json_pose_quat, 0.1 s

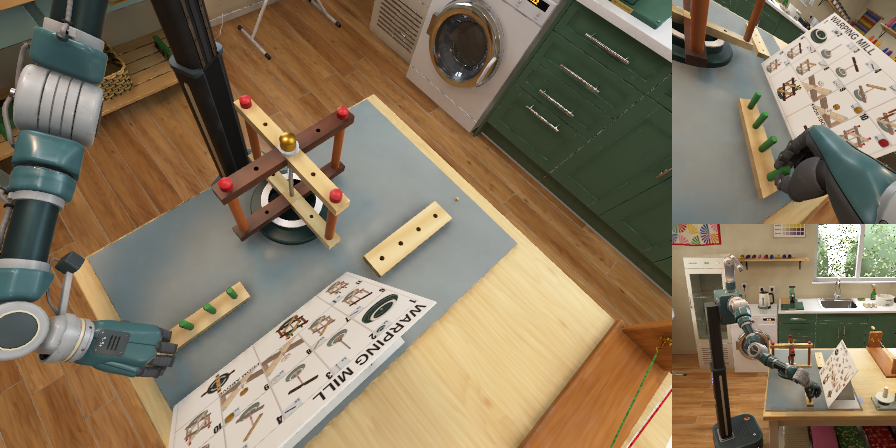R 320 -675 70, 1 1 -100, 94 34 2, 5, tips 12 36 124, 22 54 125, 5 58 127, -13 69 122, -28 71 109. Base. Camera 584 -604 726, -11 41 -91, 89 44 9
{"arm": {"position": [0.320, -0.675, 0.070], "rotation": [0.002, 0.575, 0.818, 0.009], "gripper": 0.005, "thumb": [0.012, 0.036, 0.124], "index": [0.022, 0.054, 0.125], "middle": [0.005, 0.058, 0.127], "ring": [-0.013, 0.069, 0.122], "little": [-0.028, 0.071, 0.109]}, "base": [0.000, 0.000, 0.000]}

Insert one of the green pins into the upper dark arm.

{"arm": {"position": [0.320, -0.676, 0.079], "gripper": 0.000, "thumb": [0.012, 0.041, 0.123], "index": [0.021, 0.057, 0.125], "middle": [0.004, 0.053, 0.124], "little": [-0.027, 0.071, 0.109]}}
